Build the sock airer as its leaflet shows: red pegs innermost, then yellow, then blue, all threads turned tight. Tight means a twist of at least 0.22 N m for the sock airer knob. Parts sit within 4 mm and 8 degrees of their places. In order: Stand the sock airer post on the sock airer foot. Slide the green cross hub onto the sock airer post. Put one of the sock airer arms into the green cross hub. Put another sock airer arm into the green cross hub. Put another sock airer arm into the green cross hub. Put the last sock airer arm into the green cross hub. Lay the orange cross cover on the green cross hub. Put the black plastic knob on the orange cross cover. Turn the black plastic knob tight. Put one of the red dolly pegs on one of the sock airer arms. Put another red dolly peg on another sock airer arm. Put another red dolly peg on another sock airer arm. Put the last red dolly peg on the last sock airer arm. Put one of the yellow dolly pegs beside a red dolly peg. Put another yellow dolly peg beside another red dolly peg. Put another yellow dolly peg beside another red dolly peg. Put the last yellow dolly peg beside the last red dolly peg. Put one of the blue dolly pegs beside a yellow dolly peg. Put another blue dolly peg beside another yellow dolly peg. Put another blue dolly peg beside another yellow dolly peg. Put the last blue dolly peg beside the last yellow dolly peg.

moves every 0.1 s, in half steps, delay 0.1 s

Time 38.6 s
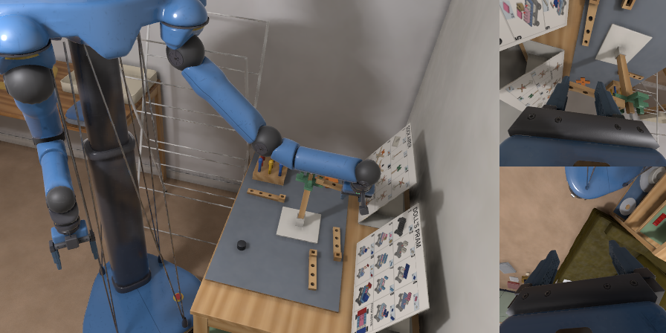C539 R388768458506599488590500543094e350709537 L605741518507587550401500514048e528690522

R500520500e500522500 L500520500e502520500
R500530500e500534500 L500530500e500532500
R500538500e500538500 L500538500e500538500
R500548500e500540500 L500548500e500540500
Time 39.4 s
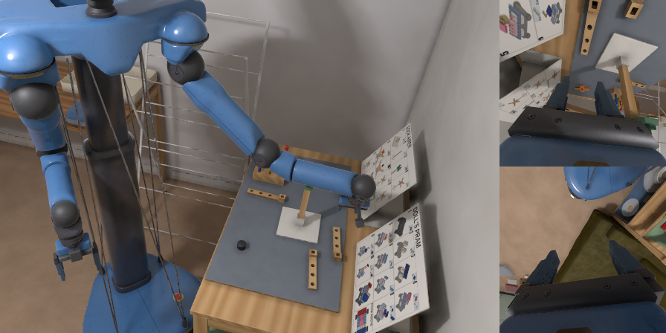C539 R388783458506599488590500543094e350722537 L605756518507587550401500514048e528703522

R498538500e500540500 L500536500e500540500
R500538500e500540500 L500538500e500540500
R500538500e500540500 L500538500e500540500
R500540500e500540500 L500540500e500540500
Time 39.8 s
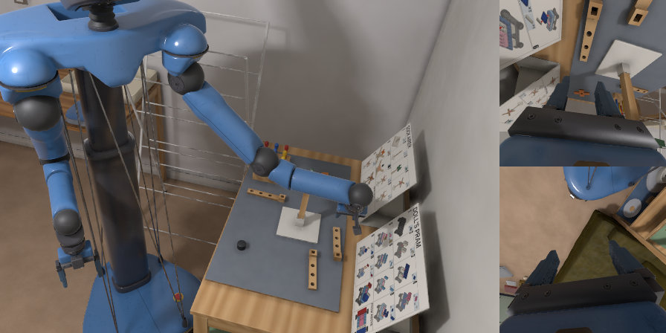C539 R388792458506599488590500543094e350731537 L605764518507587550401501514048e528712522

R500540500e500540500 L500540500e500540500
R500538502e498540500 L500538500e500540500
R500538500e500540500 L500538500e500540502
R500540500e500540500 L498538502e500540502
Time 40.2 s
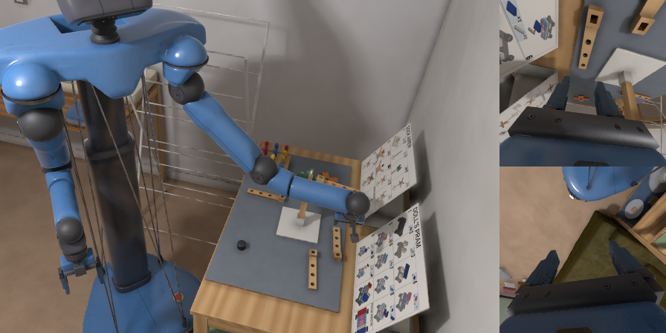C539 R388800458506599488590500543094e350740537 L605773518507587550401500514048e528721522

R500538500e500538500 L498538502e500538502
R500536500e500538500 L500536500e502536500
R500538500e500540500 L500538500e502538500
R500538500e500540500 L500538500e500540500
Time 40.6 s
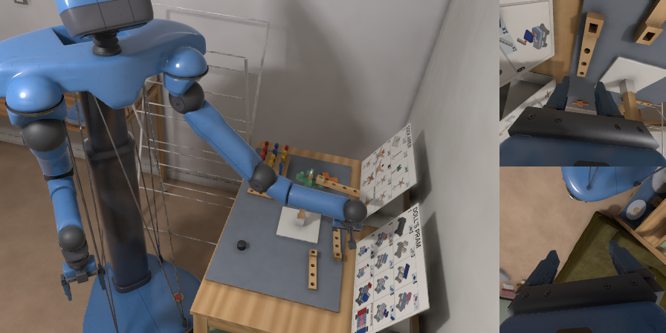C539 R388809458506599488590500543094e350748537 L605782518507587550401500514048e528729522

R500538500e500540500 L500538500e500540500
R500536500e500540500 L500536500e502540500
R500528500e500540502 L500528500e500540500
R498518500e500530502 L500518500e500530500
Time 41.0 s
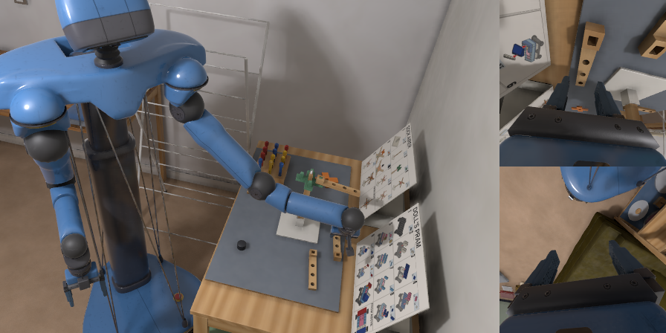C539 R388818458506599488590500543094e350757537 L605790518507587550401500514048e528738522

R498508502e500514500 Le500514500
hold
hold
hold
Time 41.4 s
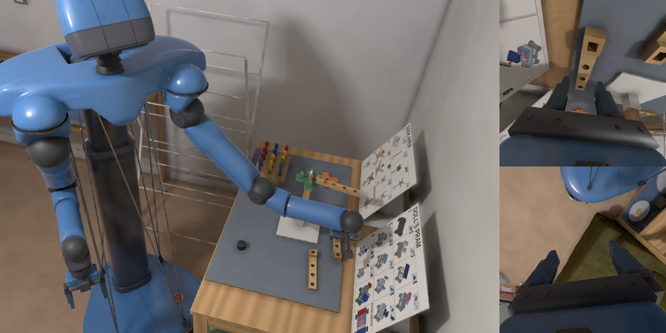C539 R388820458506599488590500543094e350761537 L605792518507587550401500514048e528742522

hold
L500520500
L498536500500500502500
L498534500
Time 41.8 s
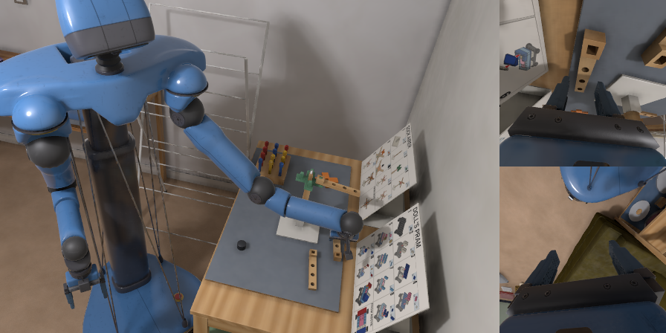C539 R388820458506599488590500543094e350761537 L605794518507587550401500514048e528742522

L500524500
L500516500
L500510500
hold
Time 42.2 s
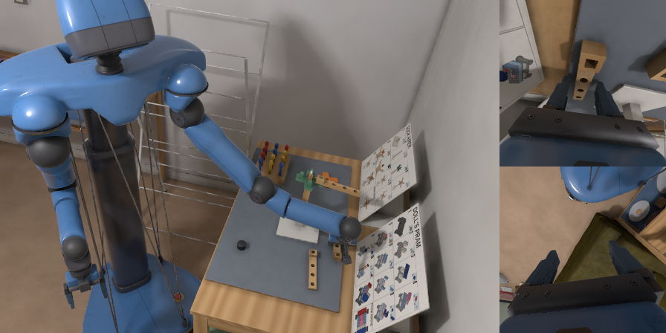C539 R388820458506599488590500543094e350761537 L605800518507587550401500514048e528741521

L500502500
L500500500498498500460
L500500500498498500460
L500500500500500500460
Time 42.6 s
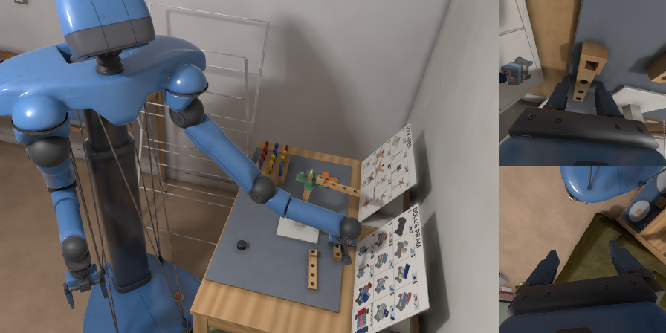C539 R388820458506599488590500543094e350761537 L605801518506587549401500513048e529741521

hold
L498500498500500500460
hold
L500500500
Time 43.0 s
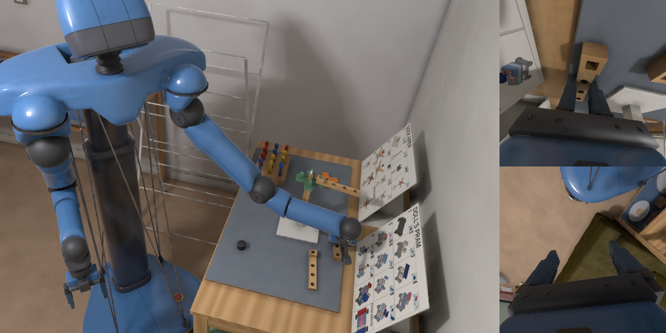C539 R388820458506599488590500543094e350761537 L605801518506587549401500513025e529741521

hold
hold
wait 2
L500480500
L498458496
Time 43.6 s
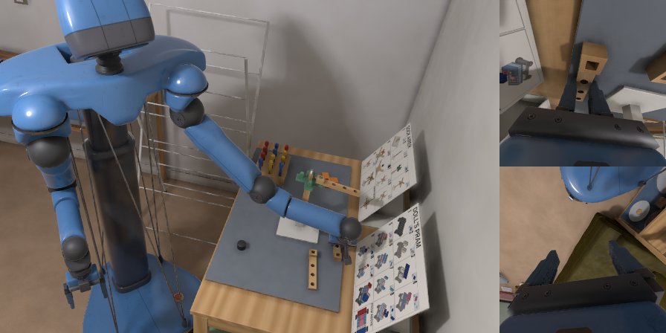C539 R388820458506599488590500543094e350761537 L605801518506587549401500513025e529741521

L491440478500504500500
L480436457500510502500
L471450435500514502500
R500500498 L467470419502516502500
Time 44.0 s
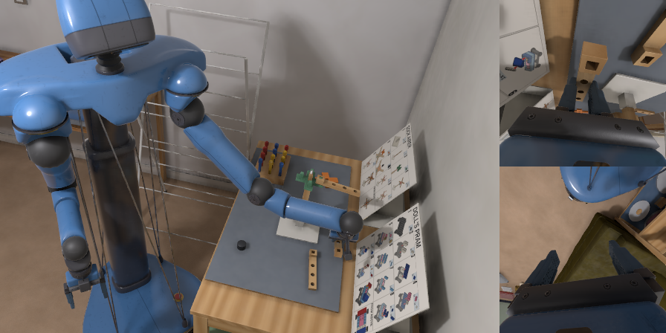C539 R388820458506599487590500543094e350761537 L603789513508587548401499517025e526742520

L464488415502518502500
L465496419500518502500
L469500431498514502500
L476500445498510500500
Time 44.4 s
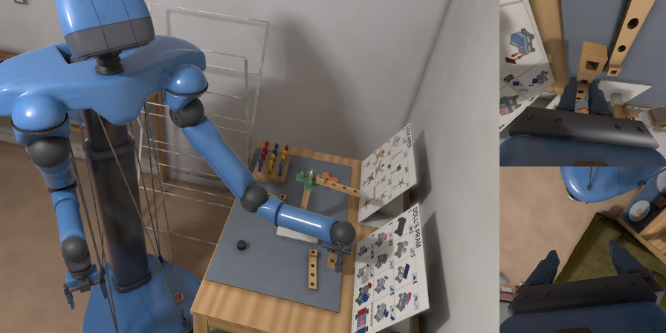C539 R388820458506599488590500543094e350761537 L596785496513587548405498530025e521743512

L482500463498508500500
L489502476
L496502488500502502500
hold
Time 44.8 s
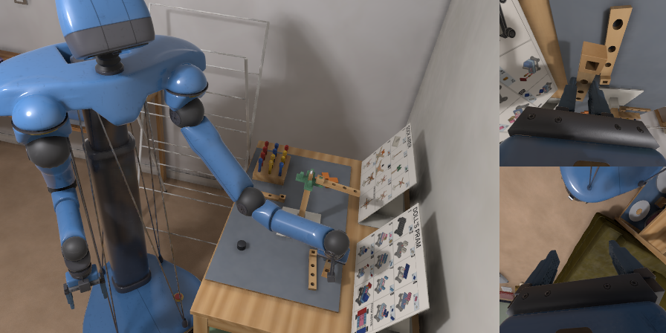C539 R388820458506599488590500543094e350761537 L591786487516587546406498535025e519743508

L500498500
hold
hold
hold
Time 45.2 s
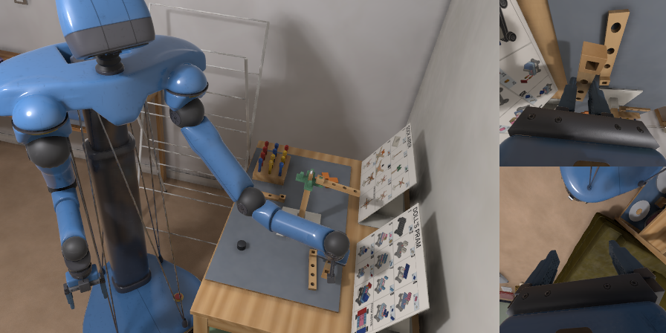C539 R388820458506599488590500543094e350761537 L591786486515587546407497536025e519742507

R500498500 L500498500
R500490500e500490500 L500490500e498494500
R500480500e500480500 L500480500e498482500
R500472502e500470500 L500472500e498472500
R500464502e500464500 L500464500e498466500
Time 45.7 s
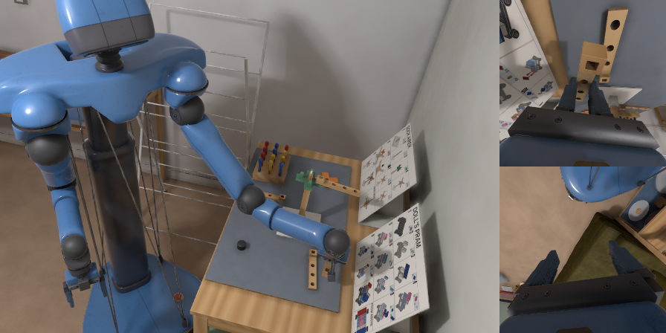C539 R388817458506599488590500543094e350759537 L591783486515587546407497536025e519740507

R500456500e500460500 L500454500e500462500
R500452500e500460500 L500448500e500460500
R500456500e500460500 L500454500e500462500
R500460500e500462500 L500462502500500500500e498464500
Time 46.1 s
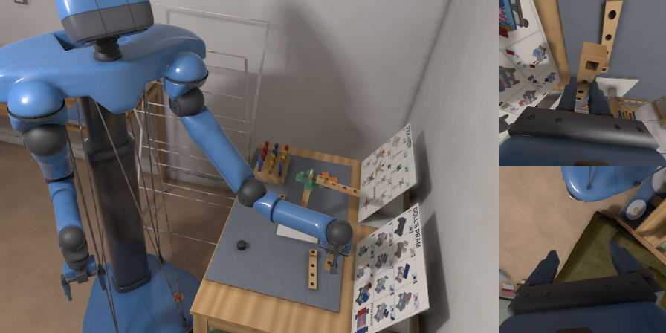C539 R388807458506599487590500543094e350751537 L591773486515587546407498536025e519732507

R500462500e502462500 L500462502e498464500
R500462500e502460500 L500462500e498462500
R500462500e500460500 L500460500e498460500
R500462500e500460500 L500462500e498460500
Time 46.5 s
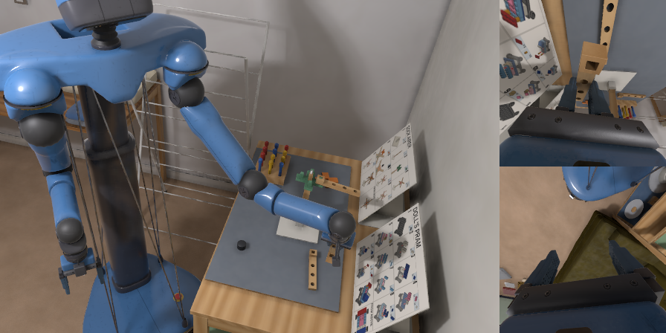C539 R388798458506599488590500543094e350742537 L591764486516587546407498536025e519724507

R500460500e500460500 L498460500e498460500
R498458500e500458500 L498456500e498460500
R498458500e500458500 L500458500e500460500
R500458500e500460500 L500460500e500460500
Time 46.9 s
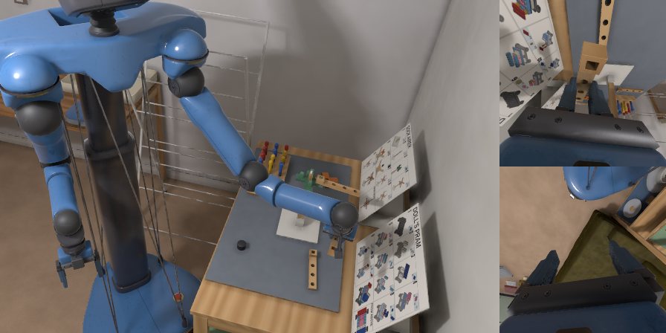C539 R388789458506599488590500543094e350733537 L591755486516587546407498536025e519715507

R500460500e500460500 L500460500e500460500
R500460500e500460500 L500458500e500460500
R500462500e500460500 L500462500e500462500
R500462500e500460500 L500462500e500462500
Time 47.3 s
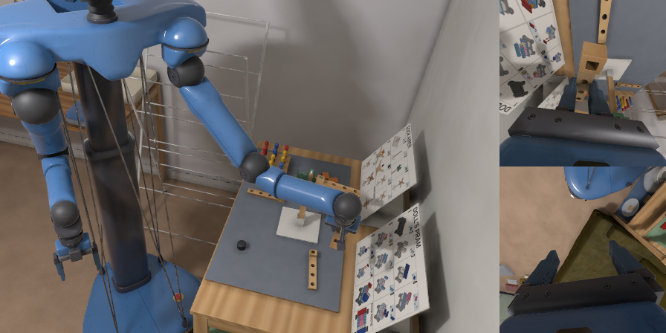C539 R388781458506599488590500543094e350725537 L591746486515587546407498536025e519706507

R500462500e500460500 L500460500e498462500
R500462500e500460500 L500460500e498462500
R500460500e500460500 L500460500e500462500
R500460500e500460500 L500462500e500462500
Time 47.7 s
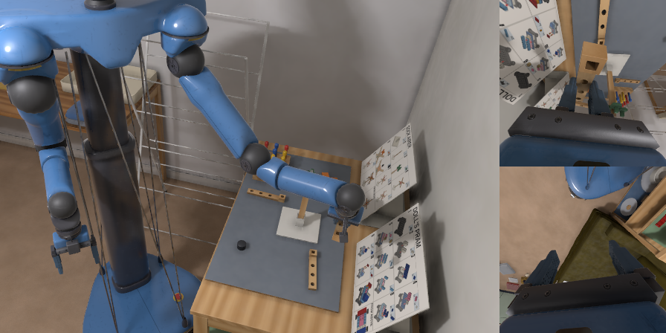C539 R388772458506599488590500543094e350716537 L591738486516587546407498536025e519697507

R500462500e500460500 L500462500e498462500
R500460500e500460500 L500460500e498462500
R500462500e500460500 L498462500e498462500
R500470500e500458500 L498470500e498462500
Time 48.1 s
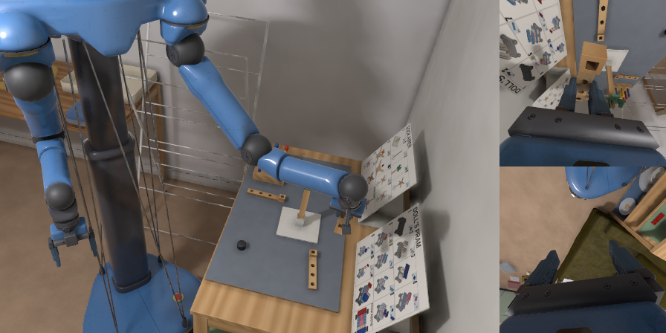C539 R388763458506599488590500543094e350707537 L591729486516587546407498536025e519688507

R498482502e500468502 L500480500e498472500
R498490502e500486502 L500490500e500488500
R500496500e500498500
hold
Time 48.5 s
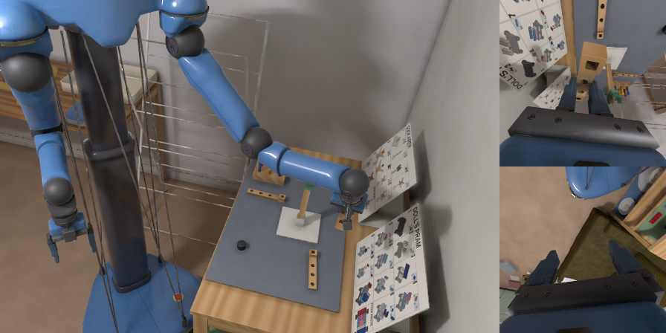C539 R388760458506599488590500543094e350701537 L591726486515587546407497536025e519682507

hold
hold
B500500502
B498501510
L500498502 B494502524
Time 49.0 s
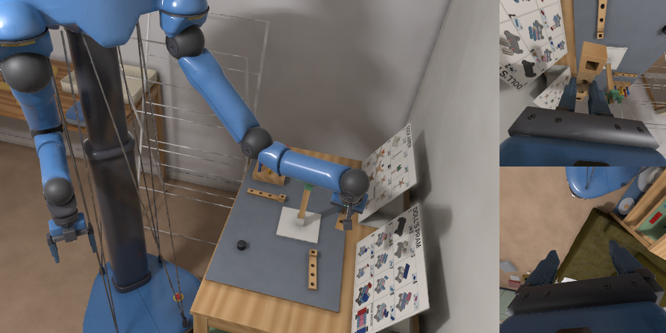C539 R388760458506599488590500543094e350701537 L591726486515587546407497536025e519682507

B491502538
B488503551
B486503561
B484504568
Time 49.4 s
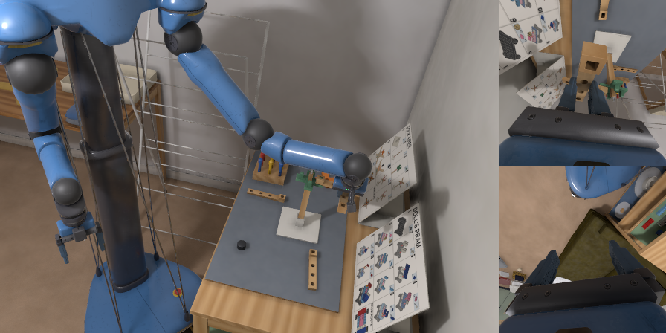C539 R396760459507599488585500552094e350701534 L595726509510587548403497526025e520682523

B483503571
B483503571
B484503568
B486503562
